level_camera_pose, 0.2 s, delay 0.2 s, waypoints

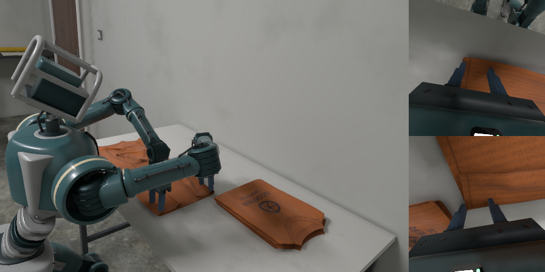R 58 654 1108, 13 99 10, -65 1 76, 49. L -124 656 955, -1 100 0, -64 0 77, 49. Base. Camera 1491, 3 37 93, 100 -8 0
R514663527513599510435501576049 L469664489499600500436500577049 B500500500

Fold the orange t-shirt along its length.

R514667528514598511436501576049 L469667489500600500436500577049
